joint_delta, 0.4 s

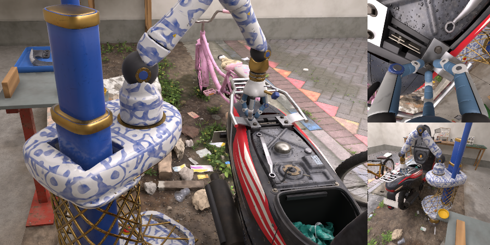R joints 34 36 9 110 -10 36 -159, 453 -195 57, -1 0 -100, -78 63 1, 21, tips 0 -19 147, 16 10 147, -16 9 146. Torso joints 478. Base. Camera -671 -775 705, 68 55 -49, 64 -76 3

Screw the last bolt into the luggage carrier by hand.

R520503523506476491493488t500506500i494496500m504498500 B500500500
